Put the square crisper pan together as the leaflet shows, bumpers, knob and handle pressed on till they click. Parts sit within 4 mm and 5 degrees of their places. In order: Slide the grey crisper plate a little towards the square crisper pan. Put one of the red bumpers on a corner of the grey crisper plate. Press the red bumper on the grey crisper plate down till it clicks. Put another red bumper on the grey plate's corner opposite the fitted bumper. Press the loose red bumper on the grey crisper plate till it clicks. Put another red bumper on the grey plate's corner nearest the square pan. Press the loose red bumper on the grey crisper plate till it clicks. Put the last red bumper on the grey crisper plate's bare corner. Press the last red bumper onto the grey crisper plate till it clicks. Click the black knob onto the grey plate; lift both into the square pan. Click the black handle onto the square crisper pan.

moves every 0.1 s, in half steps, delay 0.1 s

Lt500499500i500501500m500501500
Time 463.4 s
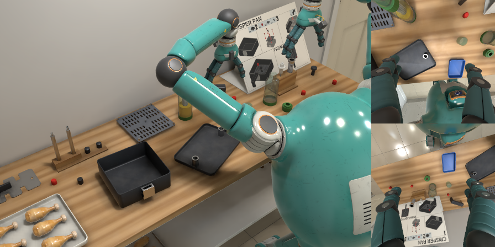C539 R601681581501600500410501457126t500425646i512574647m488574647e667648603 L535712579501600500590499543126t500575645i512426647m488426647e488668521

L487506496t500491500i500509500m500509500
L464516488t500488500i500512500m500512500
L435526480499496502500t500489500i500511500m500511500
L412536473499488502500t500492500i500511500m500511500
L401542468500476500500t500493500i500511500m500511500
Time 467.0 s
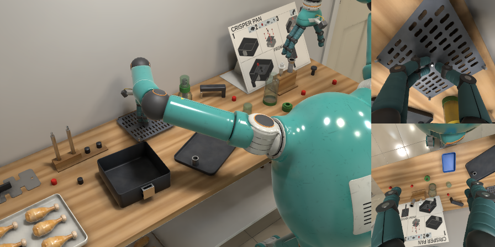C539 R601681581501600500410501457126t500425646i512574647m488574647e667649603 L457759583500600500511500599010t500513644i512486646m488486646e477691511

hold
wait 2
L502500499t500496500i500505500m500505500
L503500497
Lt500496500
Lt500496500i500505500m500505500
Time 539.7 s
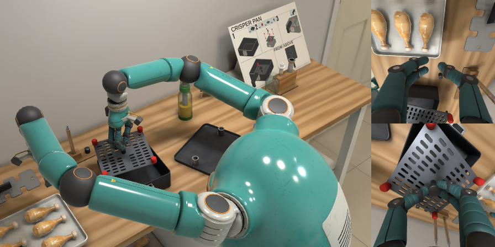C539 R447730510500600500466500406015t500484644i512514646m488518646e501689558 L392737480500600500440500580018t500518646i512483646m488483646e438684421

R500512492500490500500
hold
hold
hold
hold
R523502492
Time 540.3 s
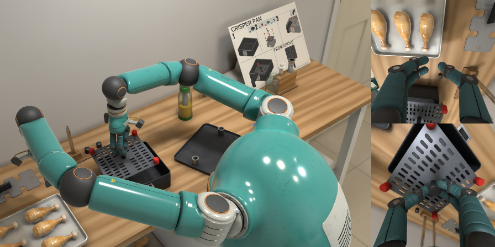C539 R447733508500600500478500402015t500484644i512514646m488518646e500691557 L392737480500600500440500580018t500518646i512483646m488483646e438684421

R542508485e510498517
R539518486
R525528492
R509534496
R502534499
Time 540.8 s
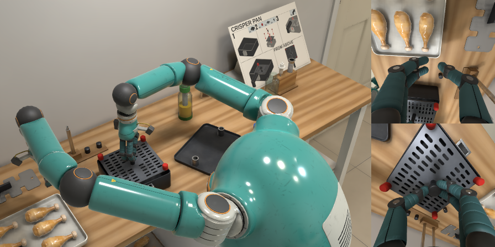C539 R454738505500600500478500402015t500484644i512514646m488518646e502693561 L392737480500600500440500580018t500518646i512483646m488483646e438684421

R501540498
R500546500t500533481m500470485
R500548500
R500540500
R500528500
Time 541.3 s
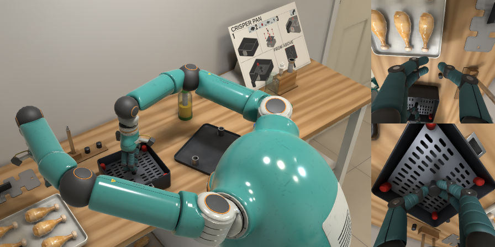C539 R454750505500600500478500402015t500484644i512514646m488518646e501700562 L392737480500600500440500580018t500518646i512483646m488483646e438684421

R500516500
R500508500
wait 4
Rt500518492i500486494m500484494
R500500500t500499500i500499500m500499500
Rt500499500i500501500m500501500
R500500500t500498500i500503500m500503500
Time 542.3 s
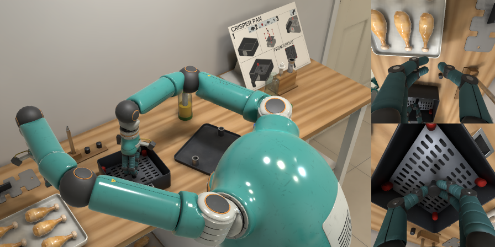C539 R454753505500600499478499402017t500482645i512514646m488518646e501702563 L392737480500600500440500580018t500518646i512483646m488483646e438684421

R500496500t500498500i500504500m500504500
R500488500t500492500i500510500m500508500
R500460500t500489500i500515500m500510500
R502432501t500492500i500510500m500507500e504458495
R509428507e508454500
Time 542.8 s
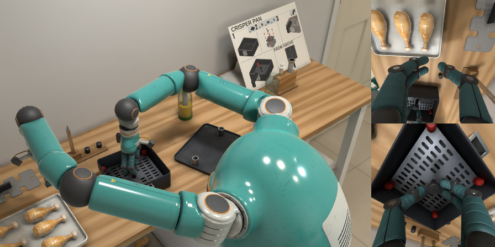C539 R454749505500600500478500402034t500474645i512524646m488526646e501700563 L392737480500600500440500580018t500518646i512483646m488483646e438684421

R523438515
R557448535500508500500t500499500
R588452556500518500500e566452568
R603464570501538498500e585450580
R606472575501556498500e596464579
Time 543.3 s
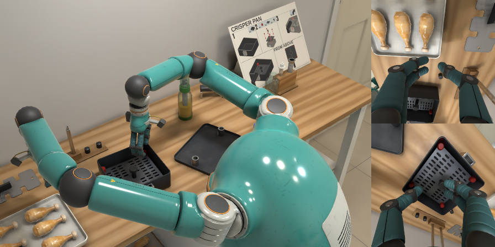C539 R465732512499600500472500404042t500470645i512529646m488530646e510689571 L392737480500600500440500580018t500518646i512483646m488483646e438684421

R599484578499566498500e602480574
R587486581499572498500
R577494580499576498500
R568498577501578498500
R559502573501576498500
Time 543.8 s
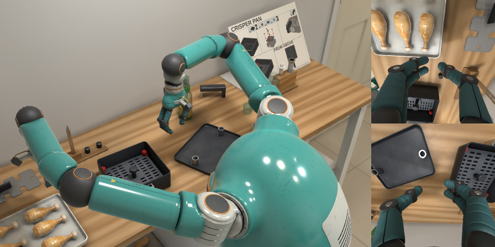C539 R491727533499600500422499438043t500470645i512529646m488530646e538683590 L392737480500600500440500580018t500518646i512483646m488483646e438684420

R551504570501576498500
R547504569501576498500
R547504569500576500500
R547504569500576500500
R547502569498576499500
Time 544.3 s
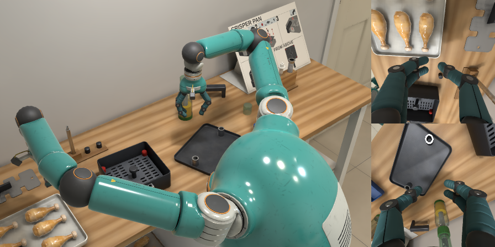C539 R505728552499600500400499505043t500470645i512529646m488530646e565683596 L392737480500600500440500580018t500518646i512483646m488483646e438684421

R545502571499576498500
R544502573501574498500
R542502578501574498500
R538504586500574500500
R530508600500574500500
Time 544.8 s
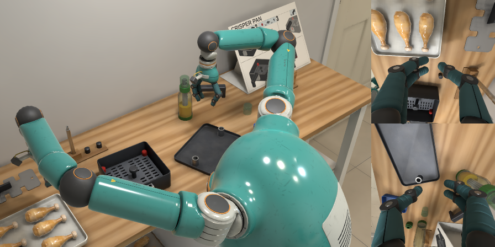C539 R518729572500600499428501570043t500470645i512529646m488530646e588685595 L392737480500600500440500580018t500518646i512483646m488483646e438684421

R522512612500574500500
R508520621500568500500
R494524625502556501500
R483530626502540499500
R476534622502524501500
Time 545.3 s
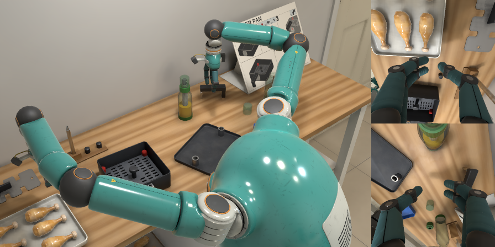C539 R523733603500600499485501599043t500470645i512529646m488530646e597686593 L392737480500600500440500580018t500518646i512483646m488483646e438684420

R472536606502510501500
R474536586502502501500
R481534553
R490530522
R494518507
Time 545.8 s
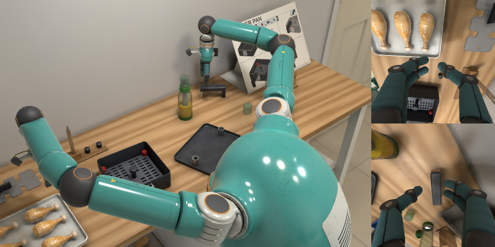C539 R518742628500600499497501600043t500470645i512529646m488530646e586690597 L392737480500600500440500580018t500518646i512483646m488483646e438684421

hold
hold
hold
hold
R498512501
R496526501500498500500e496494499
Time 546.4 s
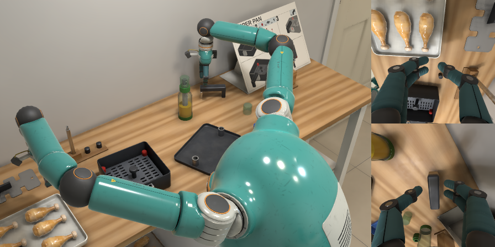C539 R517745629500600500496500600043t500470645i512529646m488530646e585690597 L392737480500600500440500580018t500518646i512483646m488483646e438684421

R496536501e498498499
R498538499
R502534501
R500520500
hold
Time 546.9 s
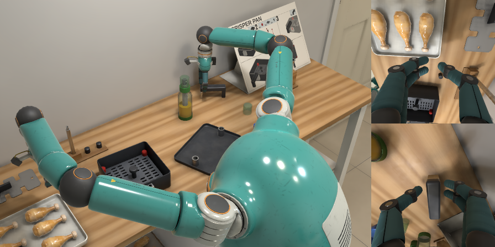C539 R517753629500600500495500600043t500470645i512529646m488530646e585691597 L392737480500600500440500580018t500518646i512483646m488483646e438684421

R500502500
hold
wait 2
R500498500t500504500i500496500m500495500
R502496501
R502498501t500504500
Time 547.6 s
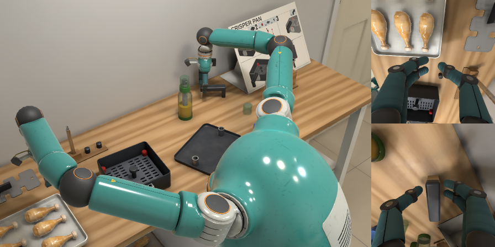C539 R517754629500600500495500600039t500471645i512528646m488528646e585691597 L392737480500600500440500580018t500518646i512483646m488483646e438684421

R500502500t500504500i500496500m500495500
Rt500504500
Rt500504500i500496500m500496500
Rt500504500i500496500m500496500
Rt500499500m500500501
Rt500500501i500501500m500499500
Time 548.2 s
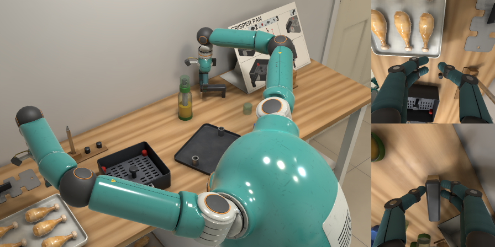C539 R517754629500600500495500600027t500477645i512522646m488522647e585691597 L392737480500600500440500580018t500518646i512483646m488483646e438684421

R500496500t500514495i500491497m500489496
R502470494t500528487i500481493m500479491
R507440483t500536480i500473488m500472487
R516422450t500534481
R524422415500492500500i500472488m500471487
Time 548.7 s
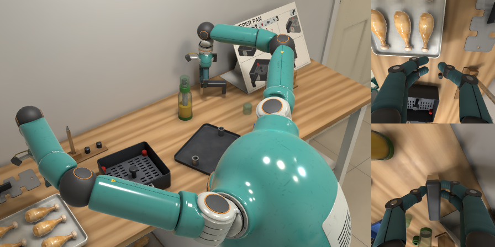C539 R518746626500600500495500600023t500480644i512521645m488521646e586690597 L392737480500600500440500580018t500518646i512483646m488483646e438684421

R528436394500466500500
R525454389501438498500
R518468393501424498500
R512478399498422499500
R505484408498420499500
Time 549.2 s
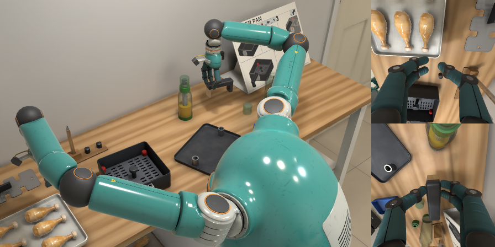C539 R523731599500600501451499587023t500480644i512521645m488520646e597686592 L392737480500600500440500580018t500518646i512483646m488483646e438684421

R499488416498420499500
R490492424499422498500
R487496430501422498500
R485498436500422500500
R482498439500422500500
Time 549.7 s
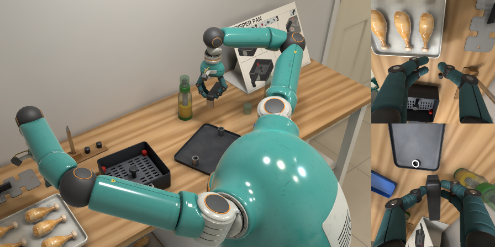C539 R521729577500600501405500531023t500480644i512521645m488520646e594685593 L392737480500600500440500580018t500518646i512483646m488483646e438684421

R479500442498424499500
R478502446498424499500e456494508
R477502450500424500500e455490506
R475500449500422500500
R474502451500422500500
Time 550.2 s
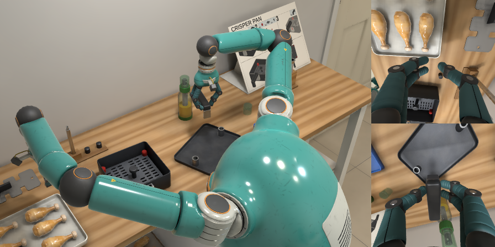C539 R515729562500600500408500460023t500480644i512521645m488520646e583684596 L392737480500600500440500580018t500518646i512483646m488483646e438684421

R474504453499424502500
R476504454499424502500
R476502454500422500500
R475502456500422500500e439500495
R475502458500424500500e441500494
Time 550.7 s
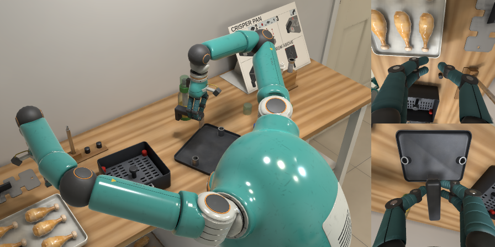C539 R508730549500600500459500409023t500480644i512521645m488520646e566684597 L392737480500600500440500580018t500518646i512483646m488483646e438684421

R475500458500422500500e440500491
R475500458499422502500
R477500456499422502500
R477500456500422500500
R475500456502424501500
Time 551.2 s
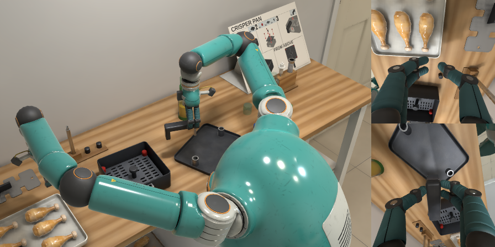C539 R501730537500600500531500405023t500480644i512521645m488520646e550685595 L392737480500600500440500580018t500518646i512483646m488483646e438684421

R475500456499424502500e440506477
R476498454499422502500e444506478
R476498452500422500500e437508472
R473498449500422500500e436508468
R470502446500422500500
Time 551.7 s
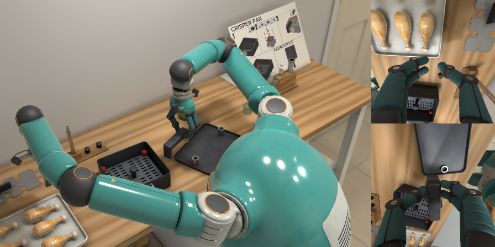C539 R494730524500600500586500450023t500480644i512521645m488520646e533687589 L392737480500600500440500580018t500518646i512483646m488483646e438684420

R469500441499424502500e442494457
R466498436499424502500e445484451
R462500429499422502500e436496440
R458502420500424500500e428506430
R451502409500430500500e426510417
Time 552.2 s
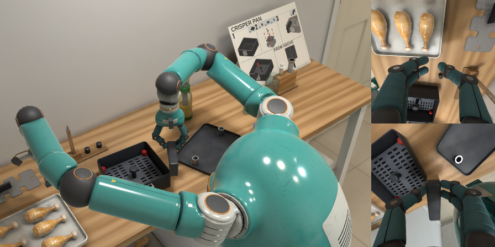C539 R485730507500600500598500520023t500480644i512521645m488520646e515687576 L392737480500600500440500580018t500518646i512483646m488483646e438684421

R447504400499440502500e430508408
R448510402499464502500e442504409
R455512417e458502422
R468514443e475500447
R484518468
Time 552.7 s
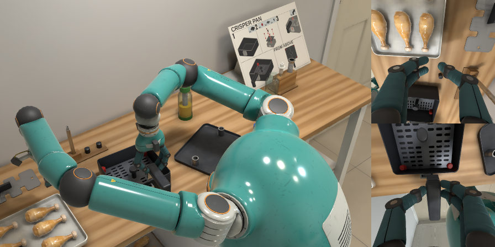C539 R472733483500600501585499553023t500480644i512521645m488520646e498689553 L392737480500600500440500580018t500518646i512483646m488483646e438684421

R493510488498500501500
hold
hold
hold
hold
R496508499t500532483
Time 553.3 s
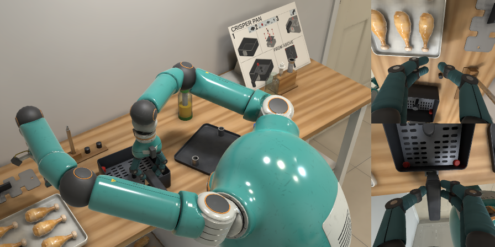C539 R470734480500600500585500553023t500480644i512521645m488520646e497690549 L392737480500600500440500580018t500518646i512483646m488483646e438684421

R492516498
R494518498
R498514501
R500512500
R500512500
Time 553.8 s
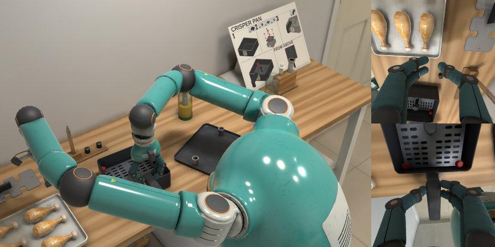C539 R469738480500600500585500553023t500480644i512521645m488520646e496692549 L392737480500600500440500580018t500518646i512483646m488483646e438684421

R500514500
R500514500
hold
R500502500
hold
